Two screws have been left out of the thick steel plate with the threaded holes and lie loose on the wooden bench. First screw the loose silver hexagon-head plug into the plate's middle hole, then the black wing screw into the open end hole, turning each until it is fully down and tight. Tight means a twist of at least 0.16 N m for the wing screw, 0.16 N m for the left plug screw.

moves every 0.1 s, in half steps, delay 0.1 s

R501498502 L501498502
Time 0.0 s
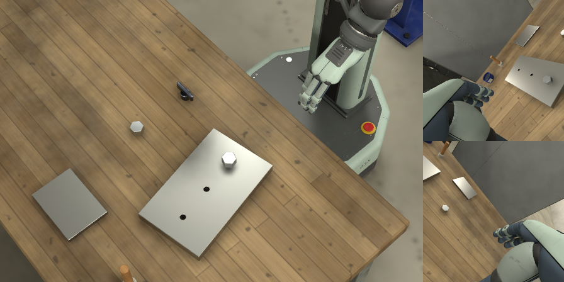C559 R468763522500600500423500436081t513490603i518589604m503590605r489590602e485714603 L546767438500600501577499564081t513510603i518411604m503411605r489410602e560712515

Lm500501500
Li498500500m500516499r500509501
Li497500500m500537488r500536496
Li496500500m501548468r502554473
Li497500500m502537463r502546457
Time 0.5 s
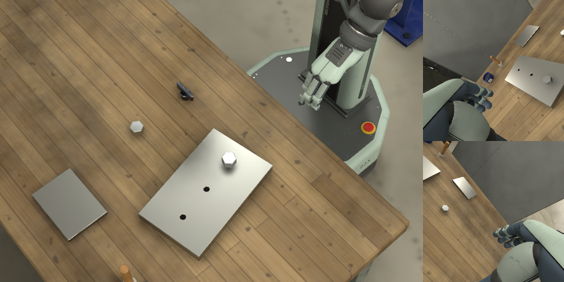C559 R468763522500600500423500436081t513490603i518589604m503590605r489590602e485714603 L546767438500600501577499564074t513510603i516411604m503436600r489432602e560712515

Li498500500m502518471r502523461
Lr501505479
Lm500502494r500501493
Lm500500496r500500496
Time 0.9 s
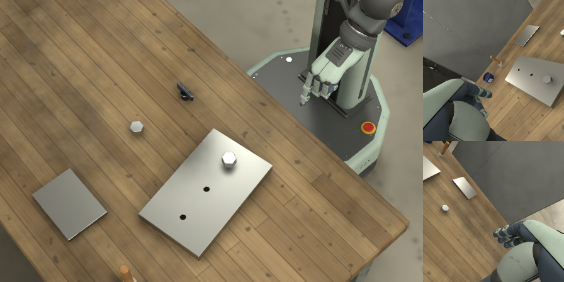C559 R468763522500600500423500436081t513490603i518589604m503590605r489590602e485714603 L546767438500600501577499564060t513510603i513411604m505464566r491467560e560712515

Lr500499496e510494503
Le530486510
R503500503 L503500503e541482512
Le546482512
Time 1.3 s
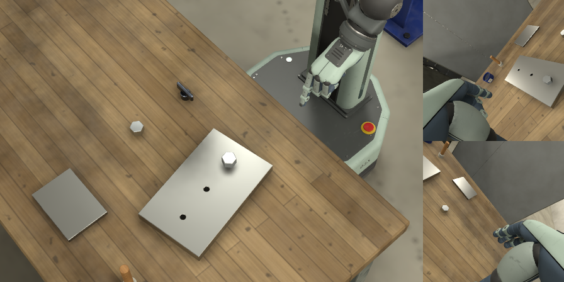C559 R468763522500600500423500436081t513490603i518589604m503590605r489590602e485714603 L546767438500600501577499564061t513511603i513411604m505463562r491466556e563710516

Le547482509
L494500502t500497501i500503501e535488506
L483506505t500494501i500506501
L466514511t500491501i500509501
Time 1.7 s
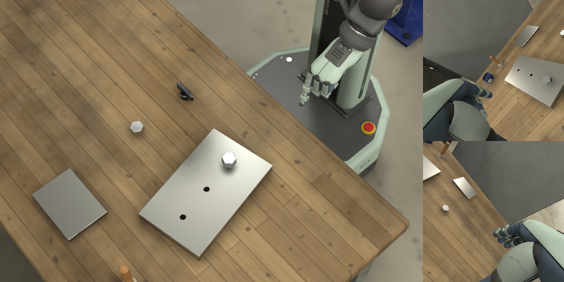C559 R469763522500600500423500436081t513490603i518589604m503590605r489590602e485714603 L545768439500600501577499564059t513509604i513413604m505463562r492466555e573706518

L446524517t500489500i500510500
L430532519t500489500i500510500
L416538523t500489500i500511500
L409542525t500494500i500506500
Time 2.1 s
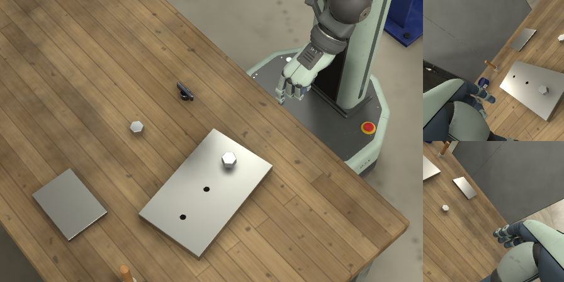C559 R468763522500600500423500436081t513490603i518589604m503590605r489590602e485714603 L532774442501600501577499564040t513497604i513425605m505463562r492466555e566708520

L405544527t500494500i500505500e452522508
L405544527t500496500i500504500e470516501
L407544526t501482498i501518498m500500498r500500498e484510491
L408544524t499500500i500501500m499500500r500500501e486510482
